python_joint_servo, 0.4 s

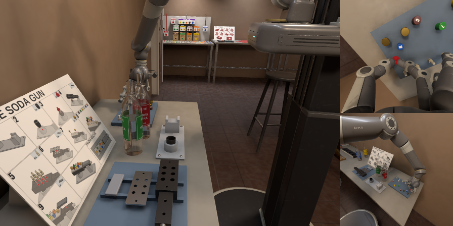R joints 5 78 -31 72 -114 -52 71, 651 -241 48, 3 7 -100, 38 92 7, 4, tips 0 -15 175, 30 117 163, 0 12 177, -30 118 163. Torso joints 911. Base. Camera 298 879 451, 15 -91 -39, -98 -17 2
arm.servo_j([0.090, 1.357, -0.536, 1.265, -1.984, -0.907, 1.237])
arm.gripper.move(0.004)
arm.move_thumb(0.000, -0.015, 0.175)
arm.move_index(0.030, 0.117, 0.163)
arm.move_middle(0.000, 0.012, 0.177)
arm.move_ring(-0.030, 0.118, 0.163)
torso.move(0.911)
base.move(0.000, 0.000, 0.000)

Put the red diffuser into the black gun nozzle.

arm.servo_j([0.063, 1.241, -0.523, 1.415, -2.011, -0.868, 1.194])
arm.gripper.move(0.000)
arm.move_thumb(0.000, -0.008, 0.172)
arm.move_index(0.030, 0.105, 0.171)
arm.move_middle(0.000, 0.000, 0.172)
arm.move_ring(-0.030, 0.105, 0.171)
